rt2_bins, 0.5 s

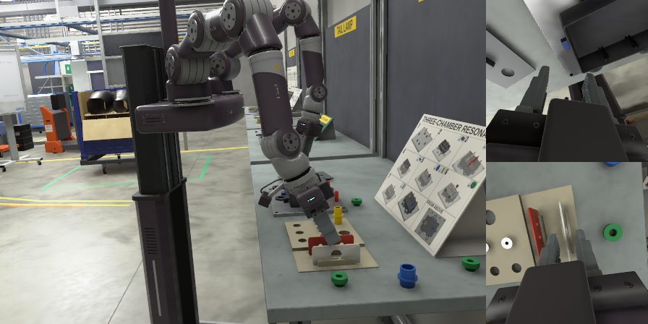R 437 -449 74, 42 10 -90, 21 -98 -1, 26. L 338 112 130, -27 -12 -96, -33 -92 21, 50. Base. Camera 443 -1249 410, -22 95 -21, 98 21 -7

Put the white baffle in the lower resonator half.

0 128 128 128 128 128 128 184 142 158 131 155 95 181 118 128 128 128
